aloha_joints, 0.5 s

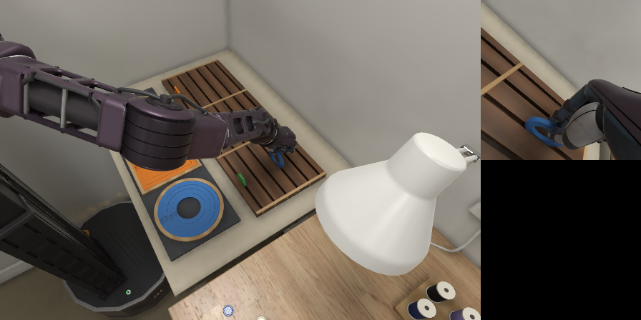R joints 82 72 -119 82 54 -24 57, 496 -456 937, 0 0 -100, 97 -26 0, 2, tips 13 30 105, 20 44 106, 5 45 105, -9 34 54, -18 33 49. Torso joints 791. Base. Camera 78 -711 1567, 42 40 -82, 68 -73 -1
[1.431, 1.255, -2.080, 1.431, 0.940, -0.415, 0.994, 0.02, 0.013, 0.030, 0.105, 0.020, 0.044, 0.106, 0.005, 0.045, 0.105, -0.009, 0.034, 0.054, -0.018, 0.033, 0.049, 0.791, 0.000, 0.000, 0.000]

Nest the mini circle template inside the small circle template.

[1.488, 1.292, -2.073, 1.480, 0.988, -0.468, 0.929, 0.00, 0.015, 0.044, 0.100, 0.019, 0.040, 0.103, 0.005, 0.040, 0.103, -0.009, 0.034, 0.051, -0.018, 0.033, 0.045, 0.791, 0.000, 0.000, 0.000]
